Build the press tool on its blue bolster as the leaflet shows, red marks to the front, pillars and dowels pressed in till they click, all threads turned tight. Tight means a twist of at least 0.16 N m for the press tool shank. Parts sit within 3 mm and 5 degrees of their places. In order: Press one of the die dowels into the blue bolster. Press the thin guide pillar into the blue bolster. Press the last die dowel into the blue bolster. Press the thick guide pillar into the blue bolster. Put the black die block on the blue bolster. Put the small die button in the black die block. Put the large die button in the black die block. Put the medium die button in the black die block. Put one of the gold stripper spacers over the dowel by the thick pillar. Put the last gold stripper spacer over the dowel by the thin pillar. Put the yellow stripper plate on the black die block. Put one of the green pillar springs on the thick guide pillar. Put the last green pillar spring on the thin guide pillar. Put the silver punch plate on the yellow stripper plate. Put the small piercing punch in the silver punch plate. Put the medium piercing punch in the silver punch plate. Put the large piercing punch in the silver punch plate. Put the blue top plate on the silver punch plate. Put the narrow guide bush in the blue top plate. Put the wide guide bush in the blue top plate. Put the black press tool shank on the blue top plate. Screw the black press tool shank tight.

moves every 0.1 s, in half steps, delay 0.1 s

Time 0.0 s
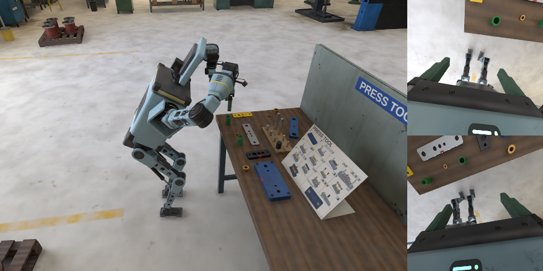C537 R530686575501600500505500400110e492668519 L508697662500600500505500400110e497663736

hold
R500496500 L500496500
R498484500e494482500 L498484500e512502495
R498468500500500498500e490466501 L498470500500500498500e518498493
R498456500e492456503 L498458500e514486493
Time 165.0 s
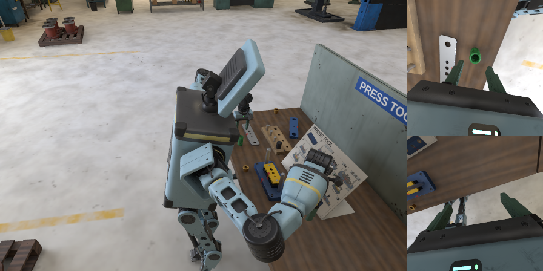C537 R586692402501600500505500400110e535654346 L556740587500600500401500484052e494670631

L500524500500500500500
hold
hold
hold
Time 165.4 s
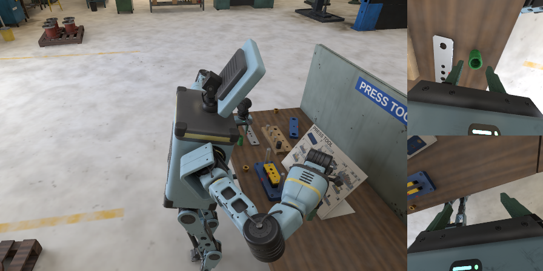C537 R586692402501600500505500400110e535654346 L556747587500600500401500484052e496671631

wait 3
L500506500
L500516500
L500528498
L500534498
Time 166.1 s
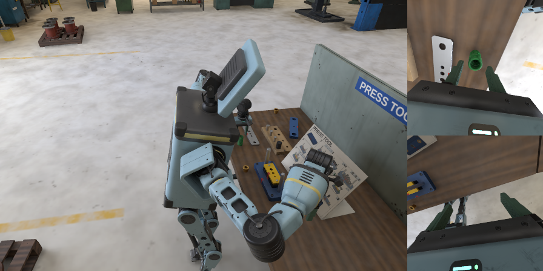C537 R586692402501600500505500400110e535654346 L556749587500600500401500484052e496671631

L500530498
L500520500
L500510500
hold
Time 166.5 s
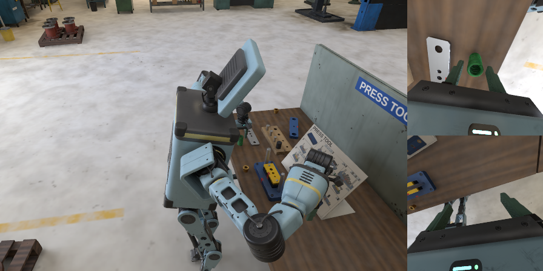C537 R586692402501600500505500400110e535654346 L556755587500600500401500484052e498673631

hold
L500500502500500500471
hold
L500500500
hold
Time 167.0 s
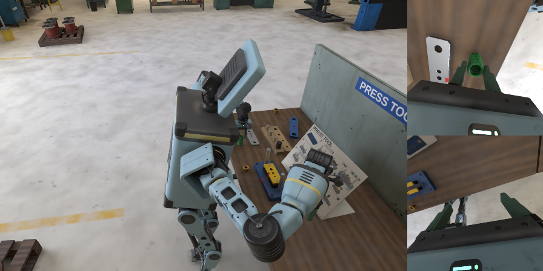C537 R586692402501600500505500400110e535654346 L556755587500600500401500484035e498673631

L500498500500500500490
L500486500500500500490
L502470498
L507446486
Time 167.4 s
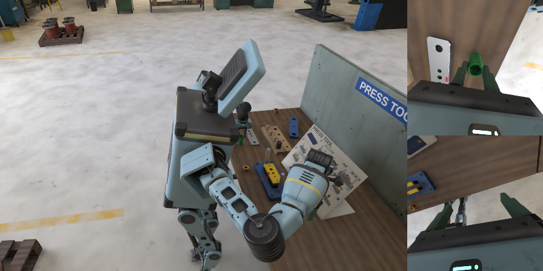C537 R586692402501600500505500400110e535654346 L556753587500600500401500484035e498673631

L514426469
L527422448
L536432432e574512492
L542440422e595510485
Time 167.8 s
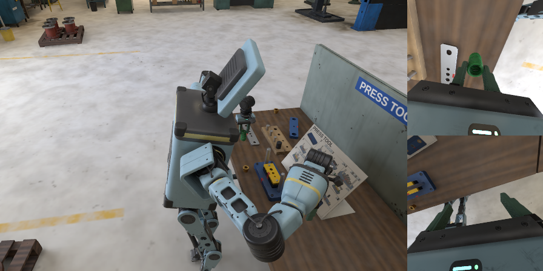C537 R586692402501600500505500400110e535654346 L560738579500600500401500484035e501672631

L543440417
L541442418
L541444418
L541444418
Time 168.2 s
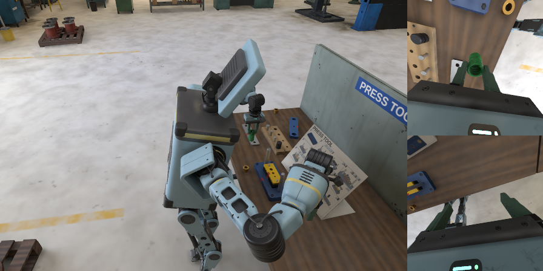C537 R586692402501600500505500400110e535654346 L569726562500600500401500484035e522674626

L541442418
L541442418
L541444418
L542446420
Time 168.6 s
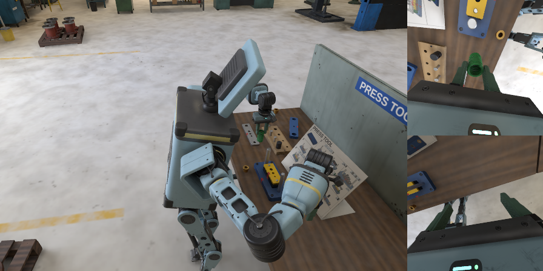C537 R586692402501600500505500400110e535654346 L578713544500600500401500484035e544673615

L540454424e568472434
L533486438
L522518457
L511532477
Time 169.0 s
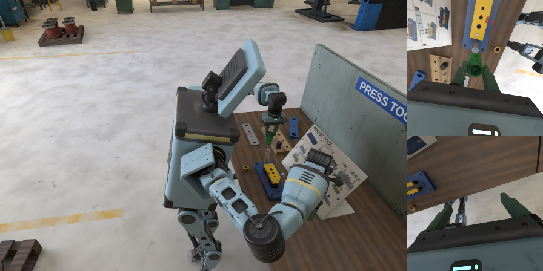C537 R586692402501600500505500400110e535654346 L585707529500600500401500484035e559668601

L504530492
L500518498
hold
hold
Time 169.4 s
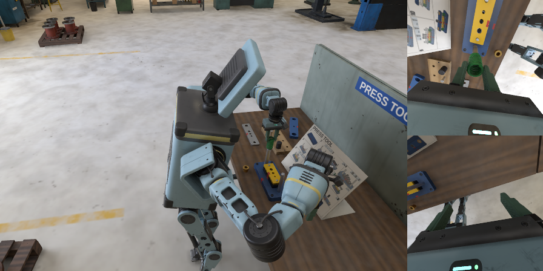C537 R586692402501600500505500400110e535654346 L586712527500600500401500484035e561671599

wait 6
L500500500
L500504502
L500506502
L500508500
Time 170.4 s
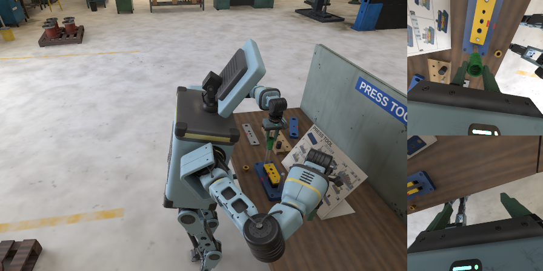C537 R586692402501600500505500400110e535654346 L586713527500600500401500484035e561672599

L500508498
L498510498
L498508500
L500506502
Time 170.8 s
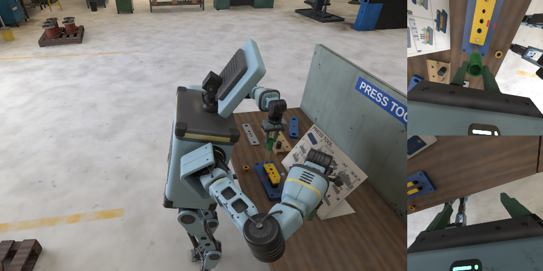C537 R586692402501600500505500400110e535654346 L586715527500600500401500484035e561673599

hold
L500502500
hold
hold
